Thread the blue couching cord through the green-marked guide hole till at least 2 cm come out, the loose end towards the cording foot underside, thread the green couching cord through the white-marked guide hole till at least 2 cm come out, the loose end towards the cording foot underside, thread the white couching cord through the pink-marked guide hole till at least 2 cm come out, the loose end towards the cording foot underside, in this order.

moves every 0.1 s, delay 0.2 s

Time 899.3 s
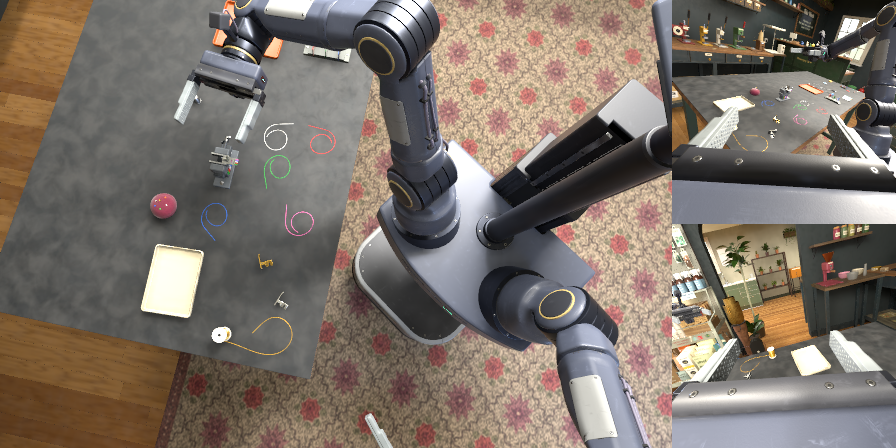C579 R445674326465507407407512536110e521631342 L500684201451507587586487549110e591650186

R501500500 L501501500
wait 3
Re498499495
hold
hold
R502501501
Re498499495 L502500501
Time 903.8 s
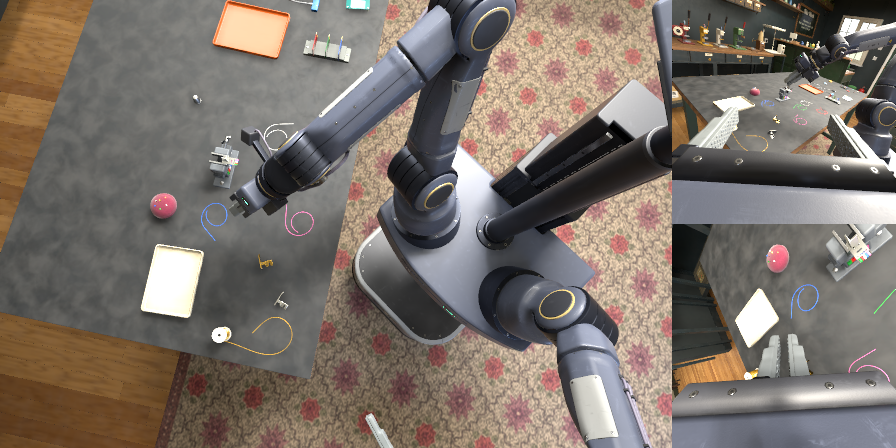C579 R451707298442580485557553562009e542630348 L500684201451507587586487550110e592650186

hold
hold
R494507498501500496500
R485516495503500490500
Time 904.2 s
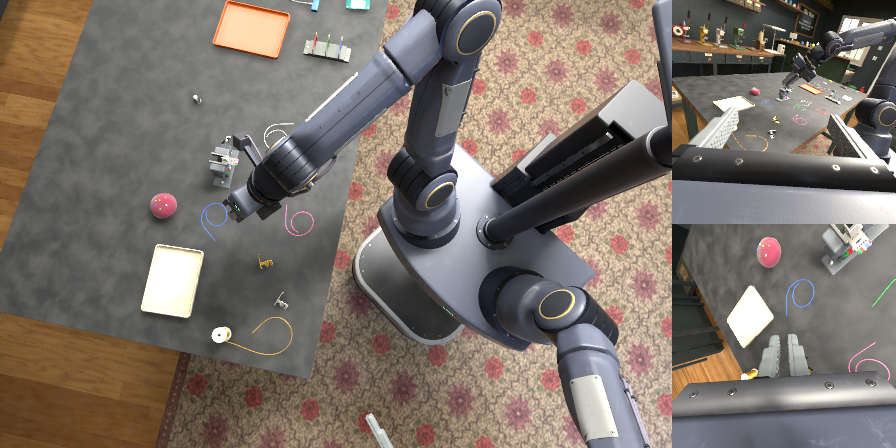C579 R450708297445582485559551562009e541630348 L500683202451507587586487550110e592650186

R480521493504500486500
R482521493504500485500
R484520494504500484500
R485519495504500483500
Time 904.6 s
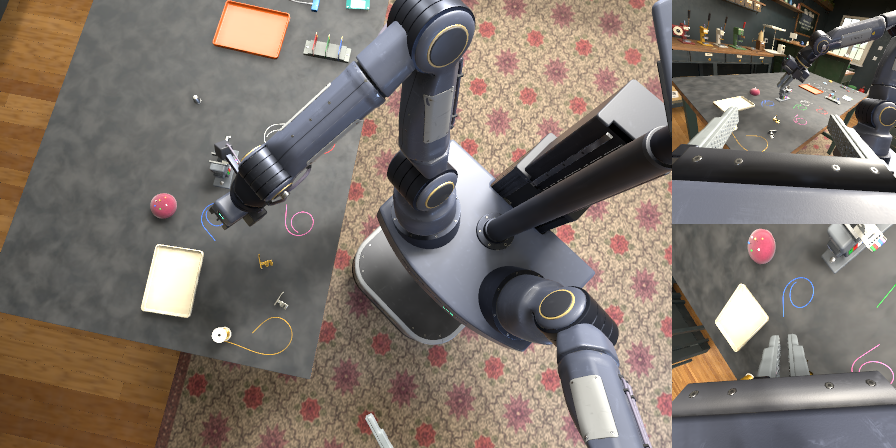C579 R444715295459591489567538564009e525629338 L500684201451507587586487550110e592650186

R485521494505500483500
R486521494505500484500
R486521494504500485500
R485521494503500487500e462520483
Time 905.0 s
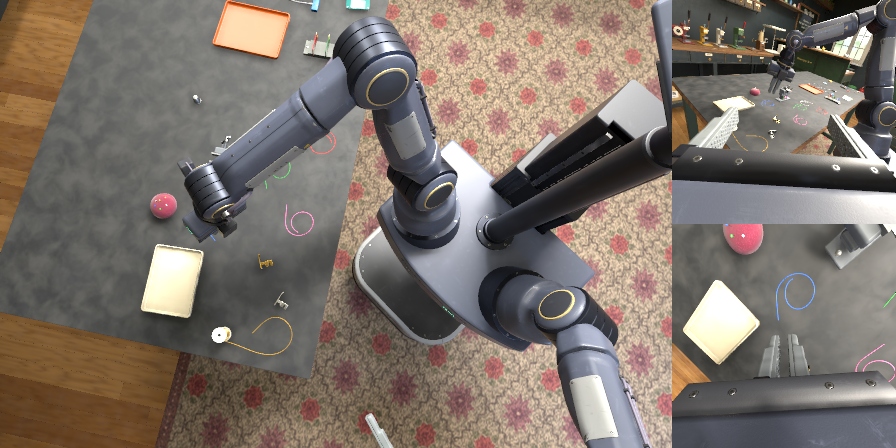C579 R437723292483599496573515566009e507633326 L500684202451507587586487550110e592650186

R490515496502500492500e473516492
R496507500
R501501500500500500500
hold
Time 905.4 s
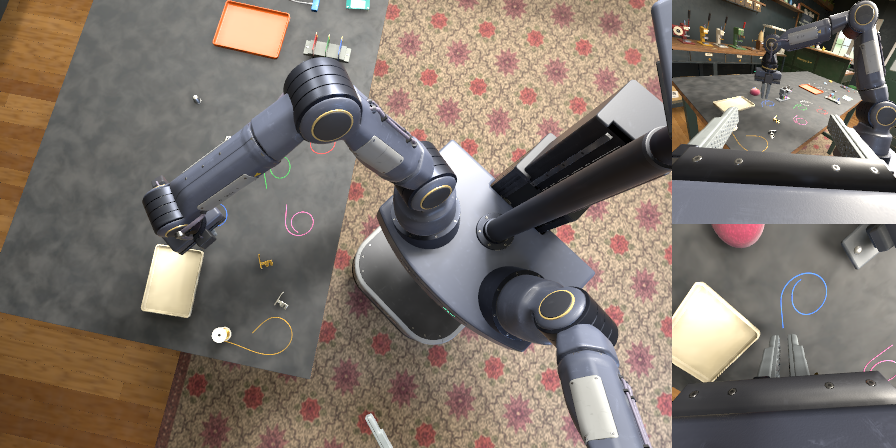C579 R431731290500600500575500567009e495639321 L500684201451507587586487550110e592650186

hold
R500500501
R499502502
R495510507
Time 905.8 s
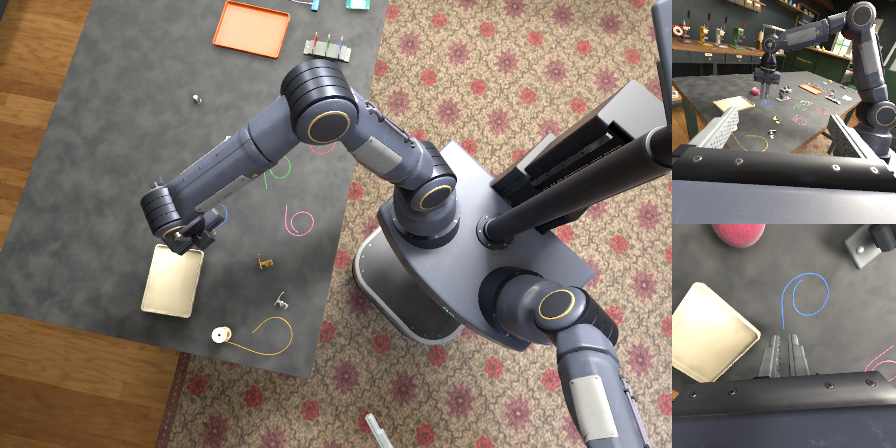C579 R431731290500600500575500567009e495640321 L500684202451507587586487550110e592650186

R491517511501501501500e489509505
R492519510e488511508
R495518506e490509507
R498514503e492506505
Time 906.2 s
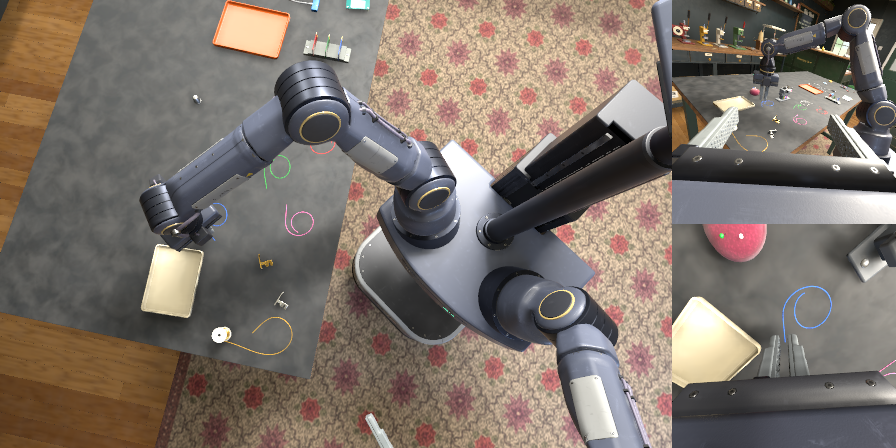C579 R428737293499600501575500566009e491643323 L500684202451507587586487550110e592650186

R500511501e495504504
R501508500e497504503
R501505500e498503503
R501504501e498502503
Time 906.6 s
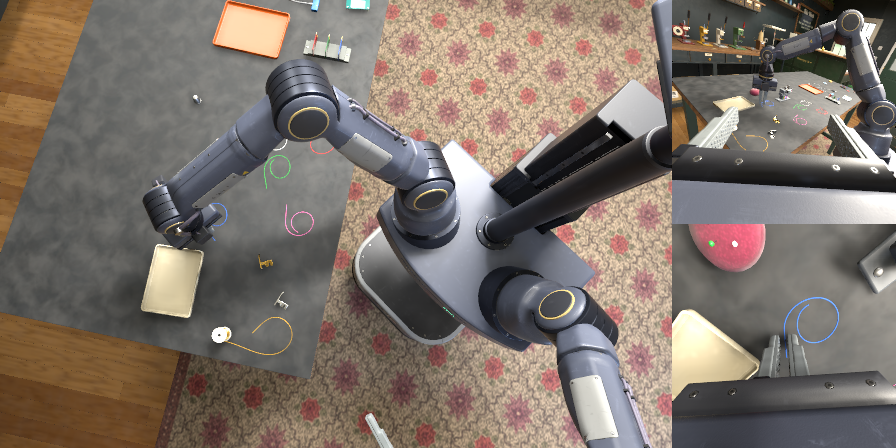C579 R427742294499600501575500566009e488645325 L500684202451507587586487550110e592650186

R501504501e498502503
Re499501502 L501501500
hold
hold
